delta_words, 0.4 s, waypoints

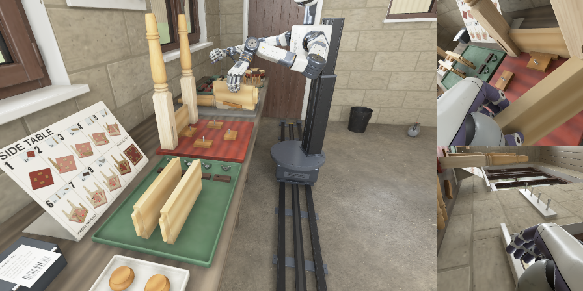R -58 285 1981, -84 47 -26, -3 -52 -85, 60, tips 15 9 124, 21 84 126, 4 84 126, -13 85 121, -27 87 109. L 68 311 1177, -2 100 1, 72 0 69, 15, tips 15 -32 124, 21 -62 125, 5 -61 125, -12 -60 122, -27 -59 109. Base. Camera 1284, -2 47 88, 100 3 0

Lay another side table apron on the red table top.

R right 0 tipaway 0t500500500i500500500m500500500l500500500 L left 52 down 75 away 26 ccw 23 tipleft 1 close 15t501483495i499510497m500505498r500501500l500500500 B500500500
